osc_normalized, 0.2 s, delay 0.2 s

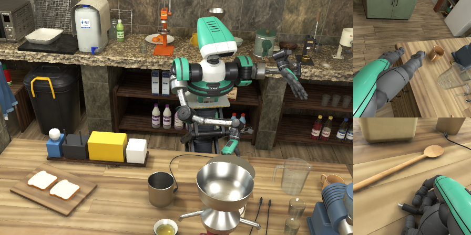R 664 -8 -4, 39 22 -89, 50 -87 0, 10, tips 17 29 106, 18 65 108, 7 44 74, -10 40 66, -21 39 59. L 500 287 334, 63 -50 -59, -38 -86 34, 48, tips 69 -87 87, 34 -144 97, 5 -157 98, -23 -148 94, -49 -123 83. Base. Camera 2040 -572 1209, -83 15 -54, 16 99 3

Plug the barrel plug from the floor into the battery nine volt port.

[0.000, 0.002, -0.001, 0.000, 0.000, 0.000, 0.97, 0.000, 0.000, 0.000, -0.001, -0.025, -0.001, 0.000, 0.000, 0.000, 0.000, 0.000, 0.000, 0.000, 0.000, 0.000, 0.000, 0.000, 0.000, 0.000, 0.000, 0.000, 0.00, 0.000, 0.000, 0.000, 0.000, 0.000, 0.000, 0.000, 0.000, 0.000, 0.000, 0.000, 0.000, 0.000, 0.000, 0.000, 0.000, 0.000, 0.000]
